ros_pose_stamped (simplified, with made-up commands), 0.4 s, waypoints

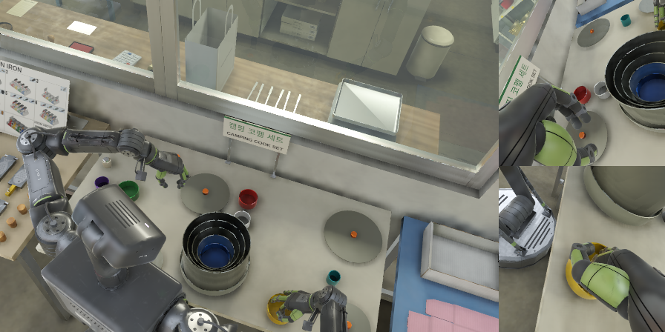R 349 -384 40, -14 -21 -97, 8 97 -22, 13, tips 50 88 71, 21 87 125, 4 144 111, -13 88 122, -36 121 89. L 401 151 291, -1 -1 -100, -71 71 0, 27, tips 15 -26 124, 24 -68 125, 6 -68 125, -10 -40 66, -21 -39 59. Base. Camera -200 -408 1441, 56 27 -78, 55 -83 9
right_pose: {position: {x: 0.3489, y: -0.3845, z: 0.0399}, orientation: {x: -0.045, y: -0.991, z: 0.106, w: 0.064}}
right_gripper: {position: 0.0131}
right_thumb: {thumb_x: 0.0499, thumb_y: 0.0876, thumb_z: 0.0708}
right_index: {index_x: 0.0207, index_y: 0.0873, index_z: 0.1252}
right_middle: {middle_x: 0.0043, middle_y: 0.1442, middle_z: 0.1106}
right_ring: {ring_x: -0.0128, ring_y: 0.0878, ring_z: 0.1216}
right_little: {little_x: -0.0357, little_y: 0.1206, little_z: 0.0886}
left_pose: {position: {x: 0.4008, y: 0.1509, z: 0.2915}, orientation: {x: 0.384, y: -0.923, z: 0.002, w: 0.008}}
left_gripper: {position: 0.0274}
left_thumb: {thumb_x: 0.0150, thumb_y: -0.0259, thumb_z: 0.1239}
left_index: {index_x: 0.0239, index_y: -0.0684, index_z: 0.1250}
left_middle: {middle_x: 0.0060, middle_y: -0.0682, middle_z: 0.1254}
left_ring: {ring_x: -0.0098, ring_y: -0.0402, ring_z: 0.0658}
left_little: {little_x: -0.0213, little_y: -0.0391, little_z: 0.0592}
base: {forward: 0.0000, left: 0.0000, turn_left: 0.000}

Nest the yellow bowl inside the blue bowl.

right_pose: {position: {x: 0.3489, y: -0.3845, z: 0.0399}, orientation: {x: -0.046, y: -0.991, z: 0.106, w: 0.064}}
right_gripper: {position: 0.0100}
right_thumb: {thumb_x: 0.0492, thumb_y: 0.0865, thumb_z: 0.0699}
right_index: {index_x: 0.0220, index_y: 0.0778, index_z: 0.1262}
right_middle: {middle_x: 0.0046, middle_y: 0.1434, middle_z: 0.1106}
right_ring: {ring_x: -0.0142, ring_y: 0.0753, ring_z: 0.1226}
right_little: {little_x: -0.0356, little_y: 0.1202, little_z: 0.0891}
left_pose: {position: {x: 0.4009, y: 0.1508, z: 0.2914}, orientation: {x: 0.384, y: -0.923, z: 0.002, w: 0.008}}
left_gripper: {position: 0.0277}
left_thumb: {thumb_x: 0.0152, thumb_y: -0.0257, thumb_z: 0.1240}
left_index: {index_x: 0.0239, index_y: -0.0685, index_z: 0.1251}
left_middle: {middle_x: 0.0059, middle_y: -0.0683, middle_z: 0.1253}
left_ring: {ring_x: -0.0099, ring_y: -0.0403, ring_z: 0.0651}
left_little: {little_x: -0.0211, little_y: -0.0391, little_z: 0.0593}
base: {forward: 0.0002, left: 0.0000, turn_left: 0.000}
